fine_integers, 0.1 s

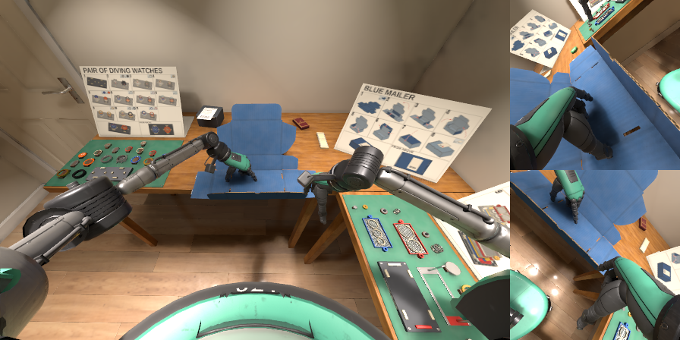R 341 -175 1001, -26 -4 -97, 95 15 -26, 71, tips 15 -12 123, 15 105 124, 6 43 74, -10 41 66, -22 39 59. L 517 56 893, 0 0 -100, -3 100 0, 70, tips 15 11 122, 15 -105 124, 6 -43 74, -10 -40 66, -21 -39 60. Base. Head 0 48. Camera 82 0 1449, 66 0 -75, 0 -100 0
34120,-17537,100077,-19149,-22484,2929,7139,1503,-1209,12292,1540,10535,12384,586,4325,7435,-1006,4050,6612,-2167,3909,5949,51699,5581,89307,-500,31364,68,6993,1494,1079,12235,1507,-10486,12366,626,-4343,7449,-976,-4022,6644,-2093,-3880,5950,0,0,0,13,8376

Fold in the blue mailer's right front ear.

35190,-18175,96364,-18939,-22806,2786,7139,1505,-1226,12355,1558,10525,12370,586,4307,7436,-1015,4082,6617,-2146,3914,5948,51352,5920,87780,-312,31475,640,5516,1306,760,12282,1921,-9121,12740,650,-4305,7420,-985,-4032,6640,-2039,-3924,5996,-5,0,0,13,8374
